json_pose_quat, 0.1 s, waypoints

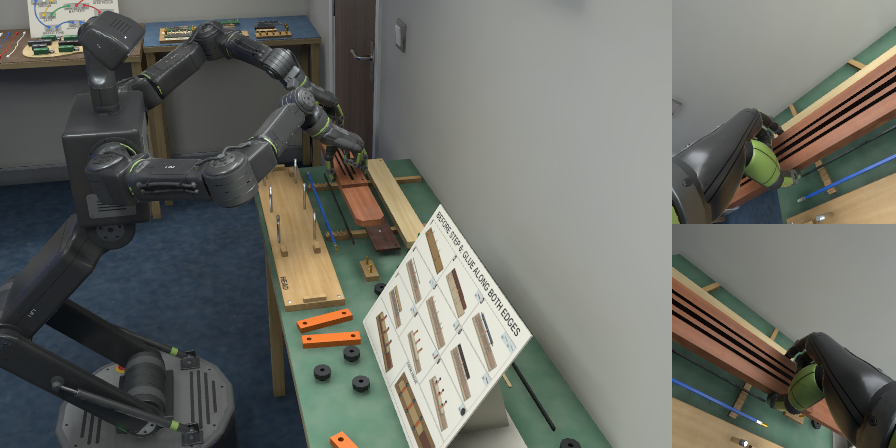R 574 -164 179, 8 0 -100, 100 1 8, 38, tips 15 11 124, 15 82 125, 6 45 63, -10 43 56, -22 42 51. L 571 113 181, 8 0 -100, -100 0 -8, 37, tips 16 -11 124, 15 -82 126, 6 -45 63, -10 -43 56, -22 -42 51. Base. Camera 242 -1708 916, 17 86 -48, 98 -19 0
{"right": {"position": [0.574, -0.164, 0.179], "rotation": [0.031, 0.702, 0.711, 0.029], "gripper": 0.038, "thumb": [0.015, 0.011, 0.124], "index": [0.015, 0.082, 0.125], "middle": [0.006, 0.045, 0.063], "ring": [-0.010, 0.043, 0.056], "little": [-0.022, 0.042, 0.051]}, "left": {"position": [0.571, 0.113, 0.181], "rotation": [0.031, -0.707, 0.706, -0.028], "gripper": 0.037, "thumb": [0.016, -0.011, 0.124], "index": [0.015, -0.082, 0.126], "middle": [0.006, -0.045, 0.063], "ring": [-0.010, -0.043, 0.056], "little": [-0.022, -0.042, 0.051]}, "base": [0.000, 0.000, 0.000]}

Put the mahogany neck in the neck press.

{"right": {"position": [0.513, -0.184, 0.157], "rotation": [0.030, 0.702, 0.711, 0.023], "gripper": 0.022, "thumb": [0.017, 0.036, 0.120], "index": [0.017, 0.058, 0.121], "middle": [0.006, 0.044, 0.064], "little": [-0.021, 0.042, 0.051]}, "left": {"position": [0.511, 0.094, 0.158], "rotation": [0.027, -0.708, 0.706, -0.030], "gripper": 0.022, "thumb": [0.016, -0.037, 0.120], "index": [0.017, -0.057, 0.122], "middle": [0.006, -0.044, 0.064], "ring": [-0.010, -0.042, 0.056], "little": [-0.021, -0.041, 0.052]}, "base": [0.001, 0.000, 0.000]}
